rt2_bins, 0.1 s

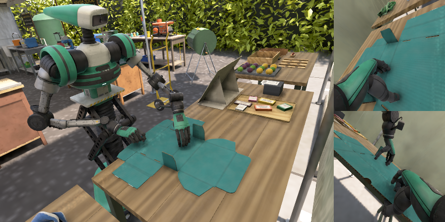R 372 -67 -3, 48 13 -87, 83 24 50, 29, tips 16 16 107, 16 77 107, 6 44 74, -10 40 66, -22 39 60. L 546 49 17, 0 -1 -100, -71 70 -1, 76, tips 15 -2 125, 21 -91 126, 4 -95 125, -12 -97 122, -27 -96 107. Base. Camera 1037 -611 618, -57 68 -46, 79 60 -9

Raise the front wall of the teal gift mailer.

0 131 128 136 127 132 128 177 128 128 128 128 128 128 128 128 128 128 128 128 128 128 128 128 128 128 128 128 128 49 128 129 128 128 128 128 128 128 128 128 128 128 128 128 128 128 128 128
